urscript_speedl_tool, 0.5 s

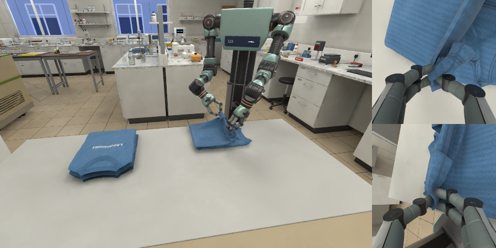R 215 509 1069, 66 66 -34, -75 61 -27, 0, tips 0 -9 143, 12 8 145, -12 7 144. L 247 507 852, -35 94 -1, 83 32 46, 0, tips 0 8 143, 12 -8 145, -12 -10 145. Base. Camera 1412, -1 48 88, 100 1 0

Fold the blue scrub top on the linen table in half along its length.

speedl(in_tool([0.000, 0.003, -0.002, 0.01, 0.00, 0.00]), a=5) # right
rq_move(255) # right
set_thumb([0.000, 0.000, 0.000]) # right
set_index([0.000, 0.000, 0.000]) # right
set_middle([0.000, 0.000, 0.000]) # right
speedl(in_tool([0.001, -0.003, 0.002, 0.00, 0.00, 0.00]), a=5) # left
rq_move(255) # left
set_thumb([0.000, 0.000, 0.000]) # left
set_index([0.000, 0.000, 0.000]) # left
set_middle([0.000, 0.000, 0.000]) # left
set_base([0.004, -0.006, 0.000])
